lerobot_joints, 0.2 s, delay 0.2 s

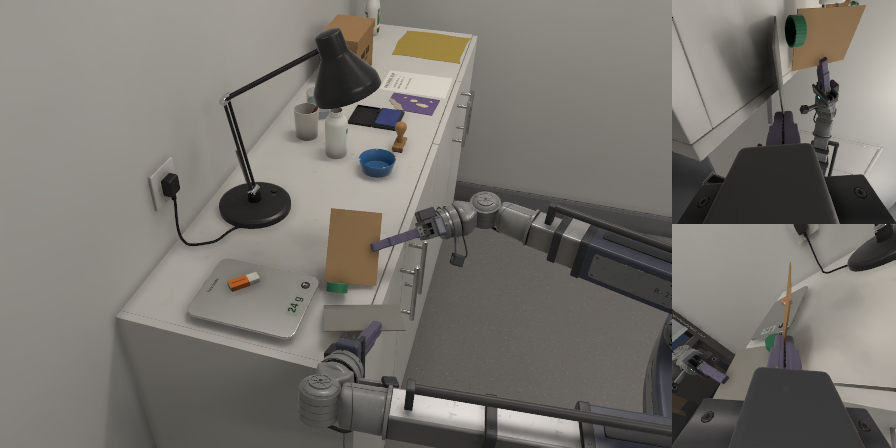R joints 18 31 31 77 -52 -39, 685 -181 916, 82 55 -18, 31 -68 -67, 1. L joints 6 104 115 72 -103 4, 637 11 885, -12 -94 -31, 10 -32 94, 1. Torso joints 469. Camera 478 756 1725, 24 -75 -62, -95 -30 0
{"right_j1.pos": 17.7, "right_j2.pos": 30.7, "right_j3.pos": 30.7, "right_j4.pos": 76.9, "right_j5.pos": -52.1, "right_j6.pos": -39.1, "right_grip.pos": 1, "left_j1.pos": 6.1, "left_j2.pos": 104.3, "left_j3.pos": 115.2, "left_j4.pos": 71.6, "left_j5.pos": -102.8, "left_j6.pos": 4.0, "left_grip.pos": 1, "t1.pos": 469.3}

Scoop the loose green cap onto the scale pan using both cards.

{"right_j1.pos": 17.8, "right_j2.pos": 30.6, "right_j3.pos": 30.6, "right_j4.pos": 76.5, "right_j5.pos": -52.2, "right_j6.pos": -38.9, "right_grip.pos": 0, "left_j1.pos": 6.1, "left_j2.pos": 104.3, "left_j3.pos": 115.2, "left_j4.pos": 71.6, "left_j5.pos": -102.8, "left_j6.pos": 4.0, "left_grip.pos": 0, "t1.pos": 469.4}
